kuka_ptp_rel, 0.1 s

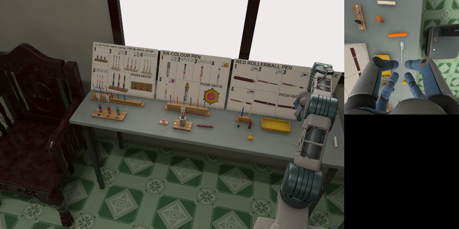R joints 100 1 43 59 0 78 -143, -62 -648 199, 0 0 -100, 75 67 0, 28, tips 0 -23 157, 24 0 157, 0 24 157, -24 0 158. Torso joints 585. Base. Camera 344 507 1181, 15 -72 -68, -98 -20 -1

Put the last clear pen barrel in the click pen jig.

PTP_REL {A1 -0.08, A2 0.02, A3 0.13, A4 0.69, A5 0.00, A6 -0.82, A7 0.06}
